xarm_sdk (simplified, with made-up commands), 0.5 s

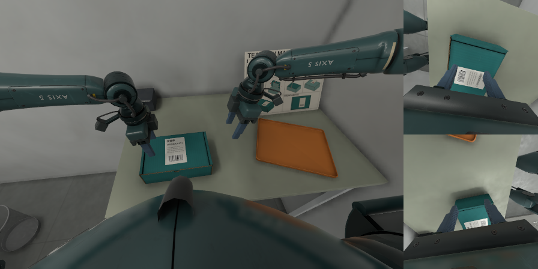R 440 -155 170, -2 20 -98, -100 -5 1, 60. L 421 118 146, 0 -8 -100, 100 4 0, 60. Base. Head -7 50. Camera 106 -9 548, 64 -8 -76, -12 -99 0
right.set_servo_cartesian([440.1, -154.9, 170.2, 179.3, 11.7, -87.0])
right.set_gripper_position(466)
left.set_servo_cartesian([420.8, 118.4, 146.0, -179.9, 4.4, 92.4])
left.set_gripper_position(462)
base.move(0.0, 0.0, 0.0)
head.move(-6.9, 49.8)

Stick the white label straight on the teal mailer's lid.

right.set_servo_cartesian([439.7, -154.7, 170.5, 179.3, 11.6, -87.0])
left.set_servo_cartesian([416.8, 240.0, 169.3, -179.9, 11.6, 92.4])
